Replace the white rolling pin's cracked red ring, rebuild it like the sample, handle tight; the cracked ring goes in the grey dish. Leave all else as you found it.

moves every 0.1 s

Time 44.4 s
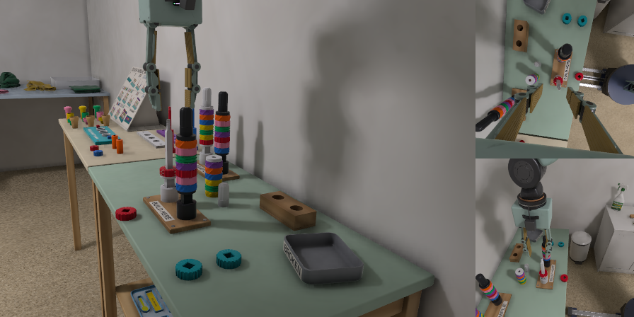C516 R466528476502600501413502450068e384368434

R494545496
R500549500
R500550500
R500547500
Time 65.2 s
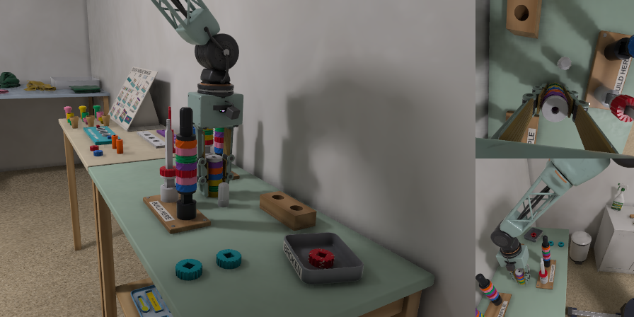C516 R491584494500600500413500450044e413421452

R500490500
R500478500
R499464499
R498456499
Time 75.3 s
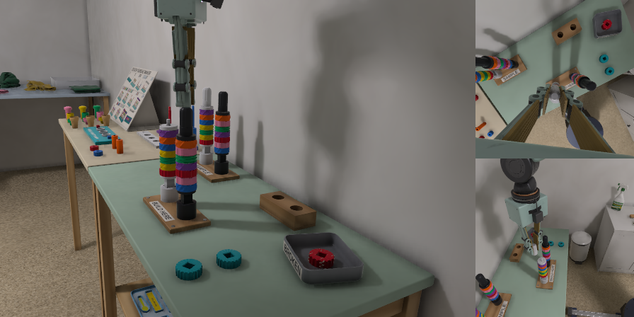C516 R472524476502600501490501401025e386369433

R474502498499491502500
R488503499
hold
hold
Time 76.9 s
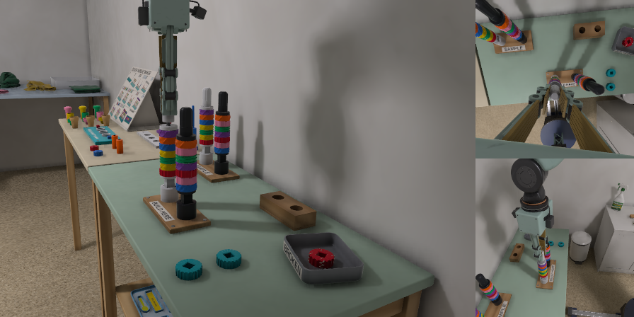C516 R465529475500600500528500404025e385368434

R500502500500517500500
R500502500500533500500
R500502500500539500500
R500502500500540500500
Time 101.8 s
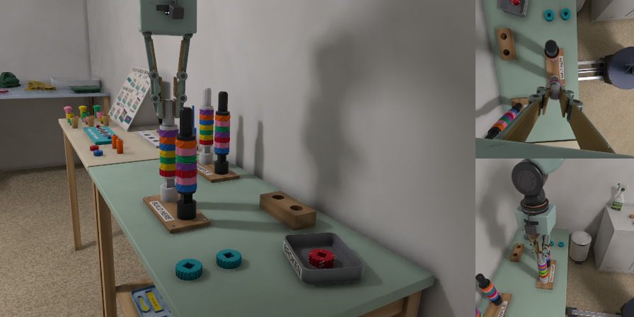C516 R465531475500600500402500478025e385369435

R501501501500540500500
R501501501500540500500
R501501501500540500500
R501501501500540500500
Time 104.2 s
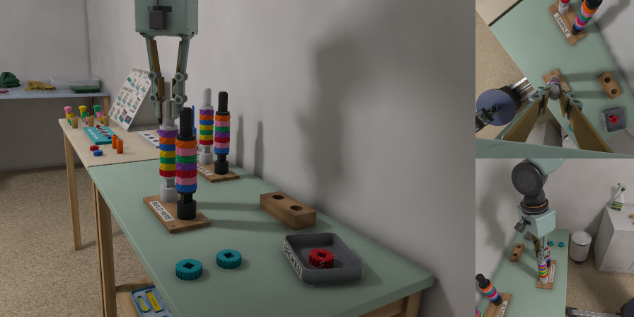C516 R465531476500600500596500471025e386369435

R501501500500539500500
R501501500500527500500
hold
R500501499500504499500
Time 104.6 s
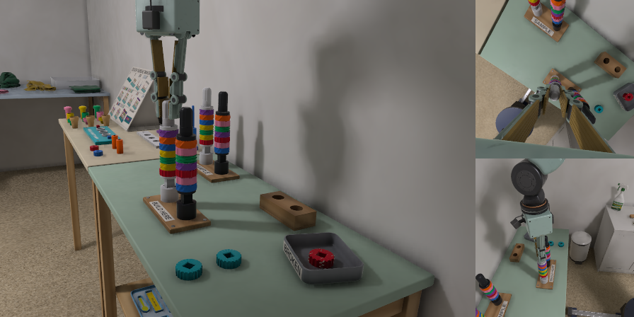C516 R465531476500600500584500445025e386370435

hold
hold
R500501499499502500535
hold
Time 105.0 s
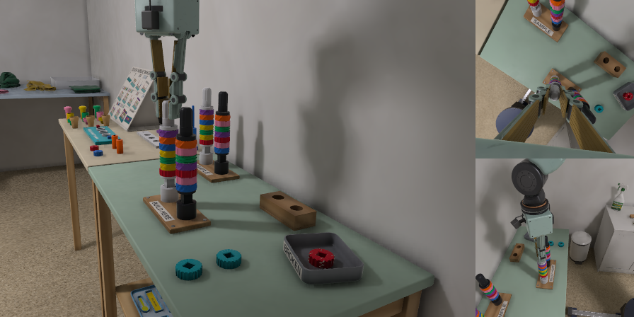C516 R465531476500600500583500444029e386369435

hold
hold
hold
hold
hold
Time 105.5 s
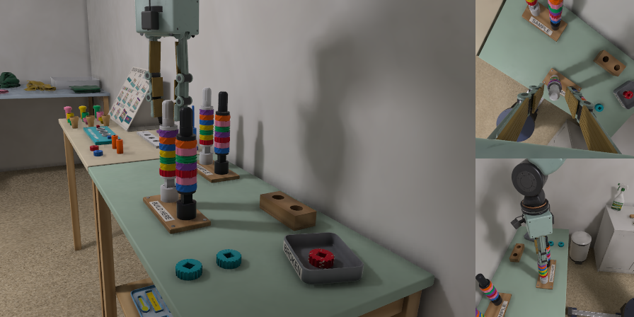C516 R465532475500600500582500443060e386369435

R500490500
R500477500
R500462500
R500455500
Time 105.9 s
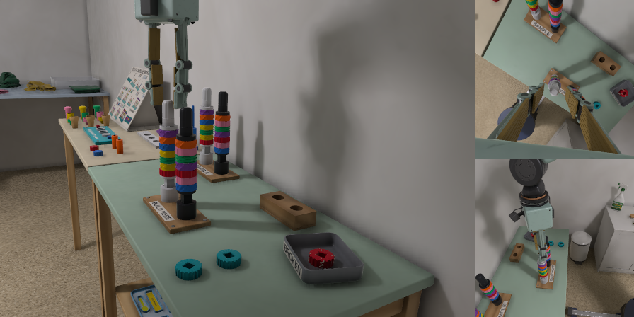C516 R465522475500600500582500443060e382365433

R500459500
R500470500
R500485501
R499495500
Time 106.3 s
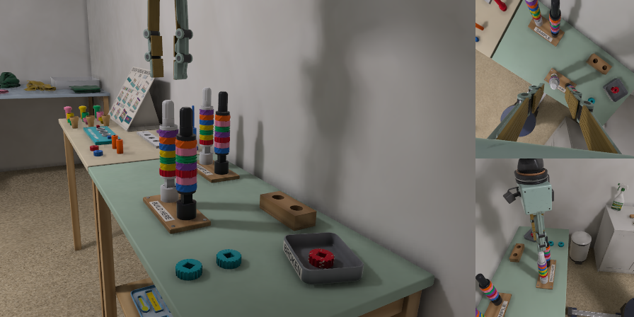C516 R465508476500600500582500443060e376359430

R500501500
hold
hold
R500500500
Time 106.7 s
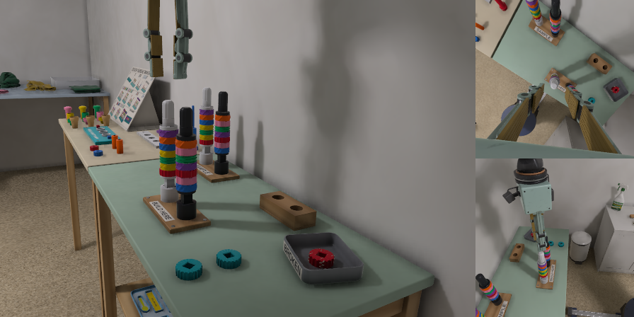C516 R465508476500600500582500443060e377360430

hold
hold
hold
hold
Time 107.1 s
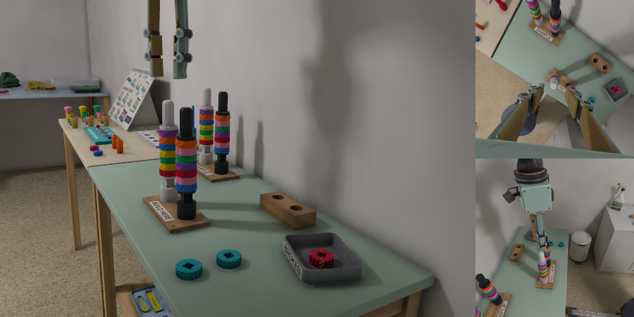C516 R465508476500600500582500443060e377360430

hold
hold
hold
hold
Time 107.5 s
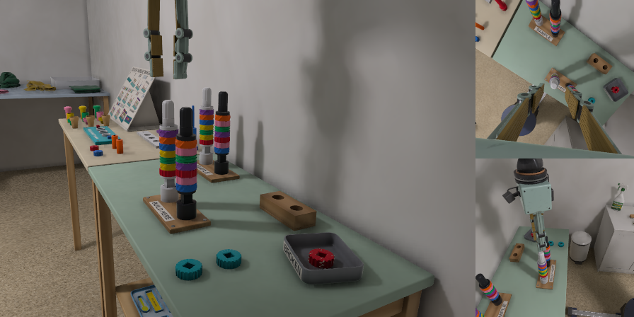C516 R465508476500600500582500443060e377360430

done
